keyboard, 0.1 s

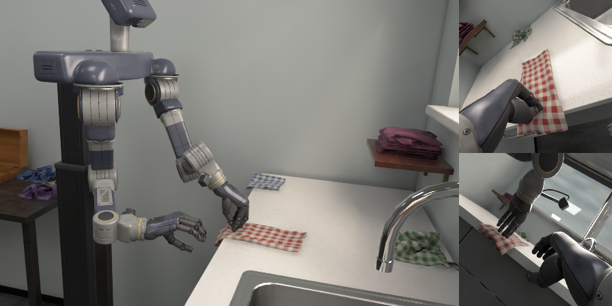R -69 515 1003, 76 65 7, 64 -76 6, 37, tips 15 21 124, 21 73 125, 4 73 125, -13 73 122, -28 76 109. L 38 516 1105, 0 100 0, -100 0 3, 0, tips 13 -48 122, 21 -47 125, 6 -52 126, -13 -47 121, -28 -49 109. Base. Camera 1442, 1 25 97, 100 -5 0

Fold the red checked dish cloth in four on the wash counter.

L> d1 s2
